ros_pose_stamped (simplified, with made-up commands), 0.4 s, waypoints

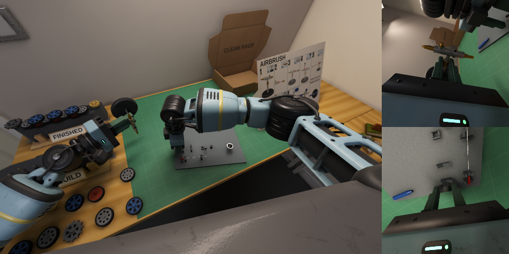R 495 -29 831, 0 0 -100, -100 9 0, 30. L 546 121 978, 56 -83 1, 0 -1 -100, 13. Base. Head -11 50. Camera 172 -15 1344, 62 -13 -77, -20 -98 0
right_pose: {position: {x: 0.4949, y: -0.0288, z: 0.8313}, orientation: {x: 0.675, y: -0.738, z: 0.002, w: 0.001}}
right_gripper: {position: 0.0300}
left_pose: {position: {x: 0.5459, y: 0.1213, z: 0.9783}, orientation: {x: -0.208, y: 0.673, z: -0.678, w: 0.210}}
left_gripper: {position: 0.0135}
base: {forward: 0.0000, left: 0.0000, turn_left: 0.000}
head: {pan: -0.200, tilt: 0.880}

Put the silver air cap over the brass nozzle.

right_pose: {position: {x: 0.4949, y: -0.0288, z: 0.8276}, orientation: {x: 0.675, y: -0.738, z: 0.002, w: 0.001}}
right_gripper: {position: 0.0100}
left_pose: {position: {x: 0.5455, y: 0.1210, z: 0.9803}, orientation: {x: -0.204, y: 0.672, z: -0.679, w: 0.214}}
left_gripper: {position: 0.0004}
base: {forward: 0.0000, left: 0.0001, turn_left: 0.000}
head: {pan: -0.199, tilt: 0.879}
